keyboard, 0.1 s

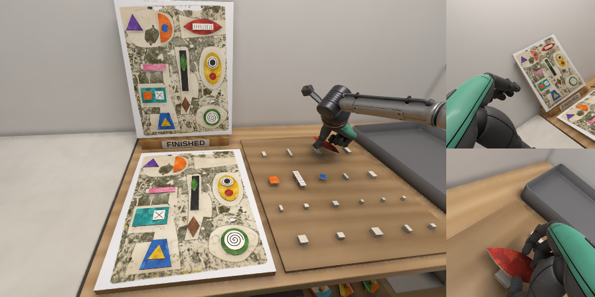R 345 382 563, -7 98 16, 90 0 43, 21, tips 17 21 106, 17 71 108, 6 43 69, -10 41 61, -21 40 55. L -401 120 130, 37 75 56, -15 64 -76, 96, tips 15 12 123, 21 -106 124, 4 -106 125, -13 -107 122, -28 -104 102. Base. Head -9 26. Camera 424, 2 58 81, 100 -3 0

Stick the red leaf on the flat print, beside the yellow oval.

R> a20 s3 q4 x3
